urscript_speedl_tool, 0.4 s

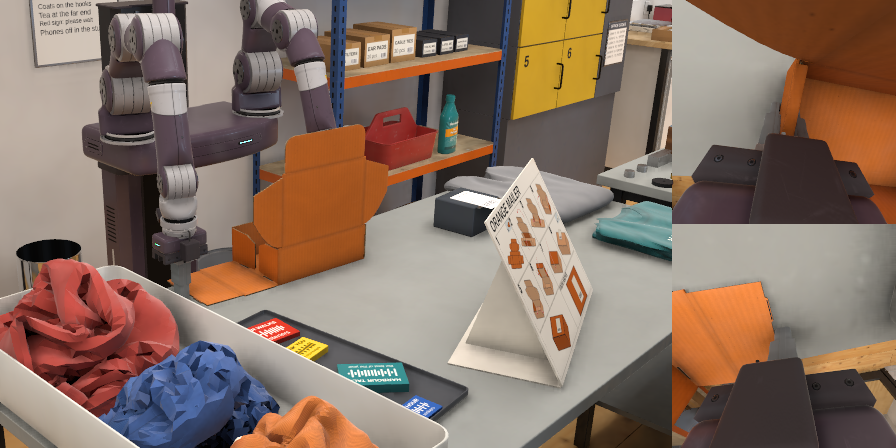R -281 719 1561, 0 100 0, -75 0 -67, 0. L 43 709 1818, 24 93 -27, -75 0 -66, 14. Base. Camera 731, 1 34 94, 100 -3 0

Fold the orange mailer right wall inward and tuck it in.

speedl(in_tool([0.001, -0.012, 0.003, 0.01, 0.00, 0.00]), a=5) # right
rq_move(254) # right
speedl(in_tool([0.000, 0.000, 0.000, 0.00, 0.00, 0.00]), a=5) # left
rq_move(223) # left
set_base([0.000, 0.000, 0.000])
